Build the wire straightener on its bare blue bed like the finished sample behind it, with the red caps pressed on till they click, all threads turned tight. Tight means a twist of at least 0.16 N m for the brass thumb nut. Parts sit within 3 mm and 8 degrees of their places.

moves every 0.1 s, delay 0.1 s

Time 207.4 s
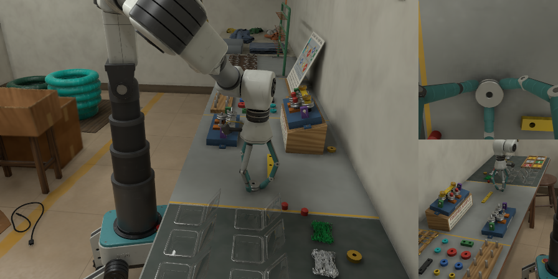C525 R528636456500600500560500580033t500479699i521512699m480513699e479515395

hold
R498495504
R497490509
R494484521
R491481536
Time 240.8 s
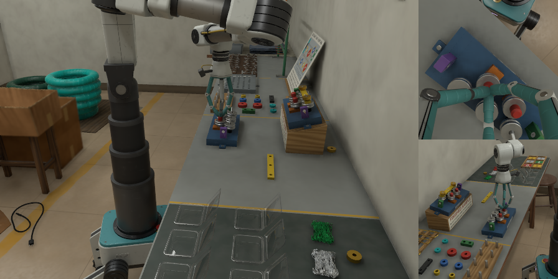C525 R509617550501600500494500600000t500497697i507505699m494504699e532525464

R498500501t500486502i509504501m491504501
R498494500t500482502i512507501m488507501
R498493500t500481503
R499493499
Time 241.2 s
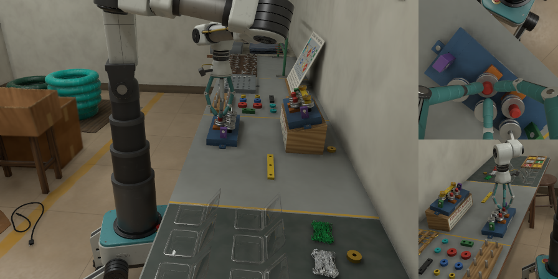C525 R508616550500600500494500600028t500479699i517510699m483510700e532523464

R499497500t500499500
R499500500t500502500
R498506501
R498511500
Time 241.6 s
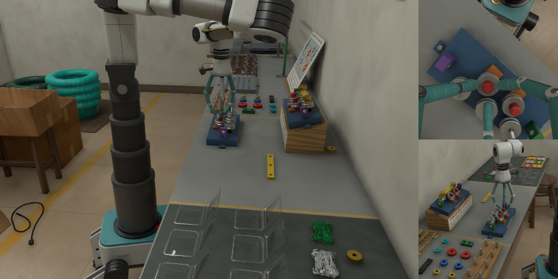C525 R509616550500600500494500600030t500478700i519511699m481511700e532523464

R499512501
R500510501
hold
hold
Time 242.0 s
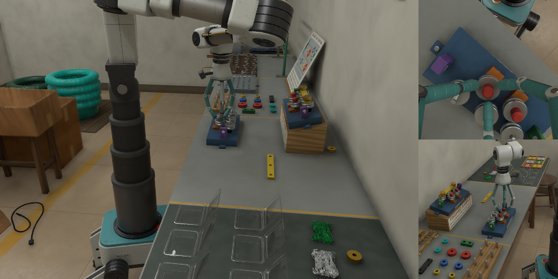C525 R509620550500600500494500600030t500478700i519511699m481511700e532526464

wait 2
Rt500506500i496497500m504497500
hold
Rt500506500i496498500m504497500
Rt500504500i496498500m505498500
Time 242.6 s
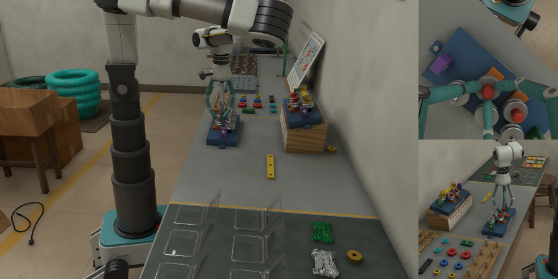C525 R509620550500600500494500600021t500484700i515508699m485508700e532526464

Rt500503499i497498499m504498499
Rt500507497i492495497m508496497
Rt500512495i487492494m513492494
Rt500513495i485491494m515491493
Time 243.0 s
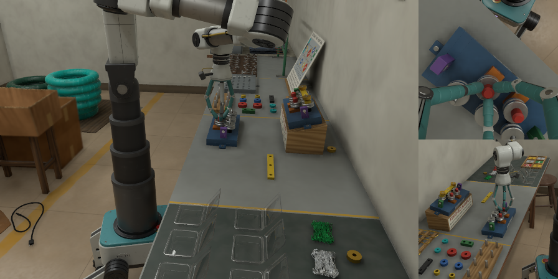C525 R509620550500600500494500600014t500487699i512507699m488507699e532526464

Rt500510497i488493496m512492495
Rt500507498i491495497m510494496
hold
Rm509494496
hold
R498497501
R499496501
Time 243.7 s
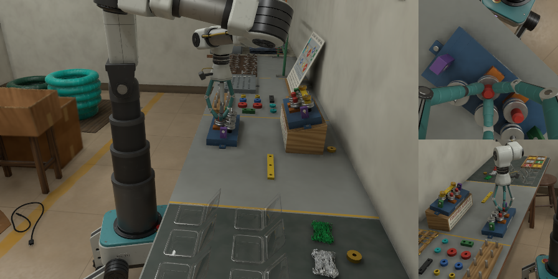C525 R509620550500600500494500600013t500487699i511507699m488507699e532526464

R499495501
R499495500t500508497i490494496m511493496
Rt500510497i488493495m512492495
Rt500511496i486492494m514491494
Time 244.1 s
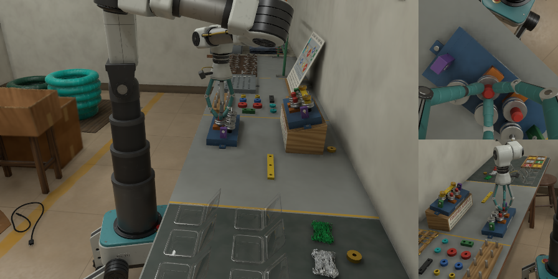C525 R508619550500600500494500600013t500487699i511507699m489507699e532525464

R499498501t500512496i485492494m515490494
hold
hold
R499500501
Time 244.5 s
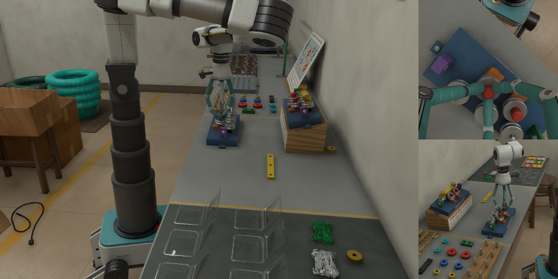C525 R509619550500600500494500600013t500488699i511507699m489507699e532525464

R499502500
R499502500
R499502501
R499500501
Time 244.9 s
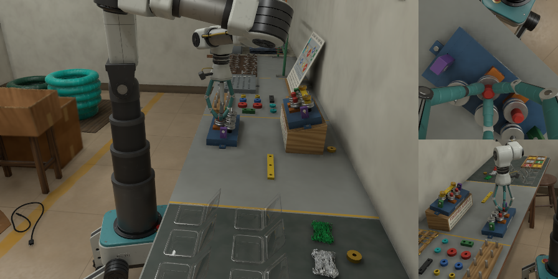C525 R509620550500600500494500600013t500487699i511507698m489506699e532526464

Rt500509497i488493495m513492495
Rt500507498i491495496m510494496
hold
hold
Rt500504499i495497498m505497498
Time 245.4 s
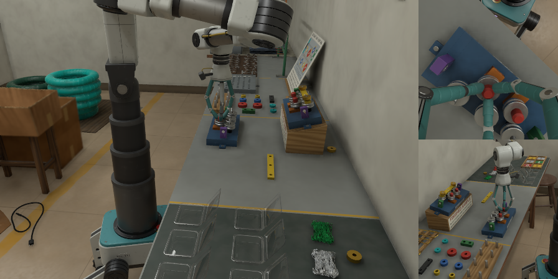C525 R509620550500600500494500600013t500487699i511507698m488507699e532526464

R499497501t500501500i500500501m500500501
R499491503t500499500i501500500m499500500
R499484506500498500500t500499500i501501500m499501500
R500480516500490500500t500498499i501501499m499501499
R501481526500481500500t500498500i502502500m497502500
